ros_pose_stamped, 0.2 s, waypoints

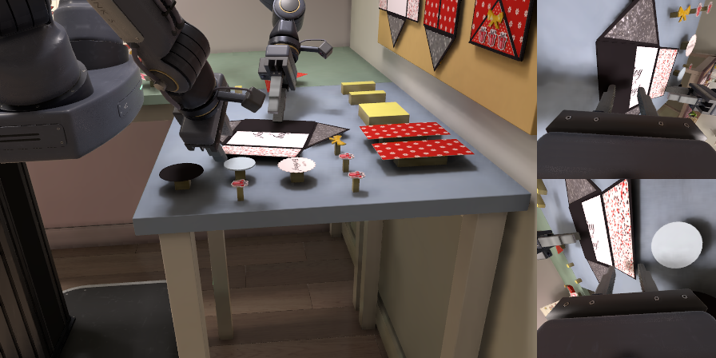R 352 -179 33, 18 62 -77, -22 -73 -64, 40. L 454 -15 31, -19 -61 -77, -22 -74 64, 40. Camera 399 -920 313, 3 90 -43, 100 -6 -4
right_pose: {position: {x: 0.3521, y: -0.1789, z: 0.0334}, orientation: {x: -0.930, y: 0.133, z: -0.046, w: 0.340}}
right_gripper: {position: 0.0402}
left_pose: {position: {x: 0.4541, y: -0.0147, z: 0.0305}, orientation: {x: 0.930, y: -0.135, z: -0.052, w: 0.337}}
left_gripper: {position: 0.0395}

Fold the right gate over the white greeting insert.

right_pose: {position: {x: 0.3568, y: -0.1621, z: 0.0405}, orientation: {x: -0.930, y: 0.134, z: -0.046, w: 0.339}}
left_pose: {position: {x: 0.4548, y: -0.0148, z: 0.0282}, orientation: {x: 0.930, y: -0.134, z: -0.050, w: 0.339}}
left_gripper: {position: 0.0400}
